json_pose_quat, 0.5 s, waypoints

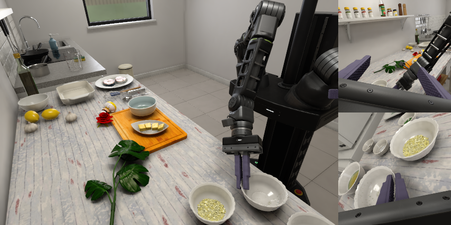R 562 257 903, 54 61 -58, 49 -79 -38, 7. L 360 346 1170, 72 -69 -7, -66 -64 -39, 110. Camera 934 505 1394, -43 -75 -50, -85 52 -5
{"right": {"position": [0.562, 0.257, 0.903], "rotation": [0.282, -0.874, -0.162, -0.361], "gripper": 0.007}, "left": {"position": [0.360, 0.346, 1.170], "rotation": [0.126, 0.610, -0.403, 0.670], "gripper": 0.110}}

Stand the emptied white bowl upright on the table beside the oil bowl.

{"right": {"position": [0.562, 0.256, 0.902], "rotation": [0.284, -0.874, -0.160, -0.359], "gripper": 0.000}, "left": {"position": [0.360, 0.347, 1.170], "rotation": [0.126, 0.610, -0.404, 0.670]}}
